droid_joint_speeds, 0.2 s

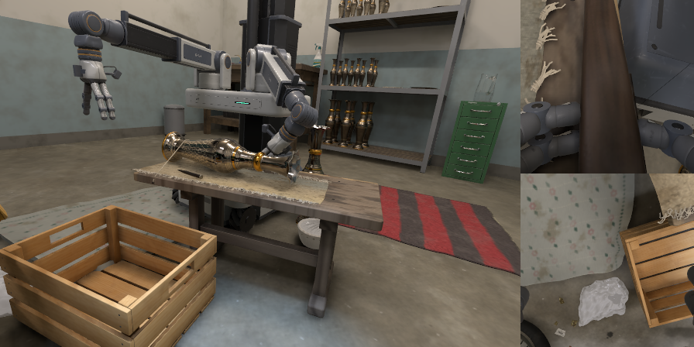R joints -13 93 215 0 -93 -77, 667 -23 505, 0 0 -100, 0 100 0, 126, tips 0 -75 146, 12 74 147, -12 74 147. L joints 54 64 7 22 -97 -46, 274 327 344, 0 -63 -77, -98 -16 13, 34, tips 0 27 129, 12 -25 130, -12 -24 130. Torso joints 212. Camera 1040 886 593, -77 -57 -29, -60 80 6

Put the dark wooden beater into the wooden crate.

[0.00, 0.00, 0.000, 0.00, 0.00, 0.00, 0.00, 0.000, 0.000, 0.000, 0.000, 0.000, 0.000, 0.000, 0.000, 0.000, 0.05, 0.16, -0.006, -0.02, -0.16, 0.02, 0.85, 0.000, 0.000, 0.000, 0.000, 0.000, 0.000, 0.000, 0.000, 0.000, 0.001]
